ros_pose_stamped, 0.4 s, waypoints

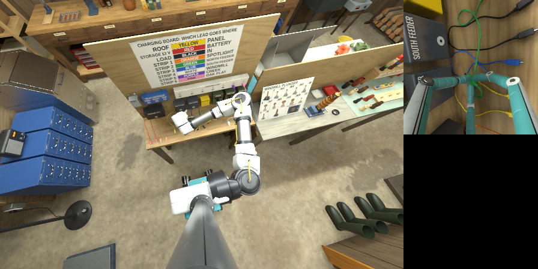R 599 -12 87, 51 -11 -85, -67 57 -48, 6, tips 0 -6 197, 9 5 198, -10 6 198. Base. Camera 39 -19 1050, 36 -9 -93, -24 -97 0
pose: {position: {x: 0.5990, y: -0.0124, z: 0.0871}, orientation: {x: -0.429, y: 0.861, z: -0.171, w: 0.212}}
gripper: {position: 0.0065}
thumb: {thumb_x: 0.0000, thumb_y: -0.0061, thumb_z: 0.1971}
index: {index_x: 0.0094, index_y: 0.0052, index_z: 0.1981}
middle: {middle_x: -0.0104, middle_y: 0.0061, middle_z: 0.1985}
base: {forward: 0.0000, left: 0.0000, turn_left: 0.000}

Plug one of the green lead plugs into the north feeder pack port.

pose: {position: {x: 0.6283, y: 0.0063, z: 0.0828}, orientation: {x: -0.639, y: 0.660, z: -0.276, w: 0.282}}
gripper: {position: 0.0119}
thumb: {thumb_x: 0.0000, thumb_y: -0.0041, thumb_z: 0.1961}
index: {index_x: -0.0176, index_y: 0.0012, index_z: 0.1870}
middle: {middle_x: 0.0166, middle_y: -0.0009, middle_z: 0.1869}
base: {forward: 0.0000, left: 0.0006, turn_left: 0.000}
